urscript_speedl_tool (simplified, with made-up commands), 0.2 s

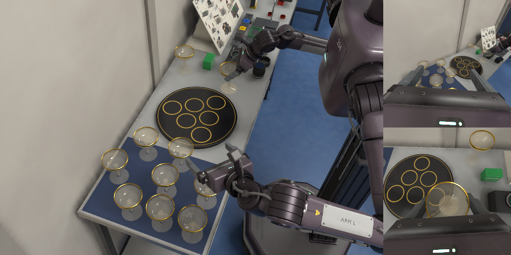R 163 1017 1166, -58 80 13, 20 -1 98, 90. L 52 795 575, -46 34 82, 88 3 48, 110. Camera 1178, 0 76 64, 100 -1 0

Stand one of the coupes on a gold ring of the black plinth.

right: speedl(in_tool([0.083, -0.146, 0.087, 0.08, 0.02, -0.04]), a=5)
right: rq_move(70)
left: speedl(in_tool([0.000, 0.000, 0.000, 0.00, 0.00, 0.00]), a=5)
left: rq_move(0)
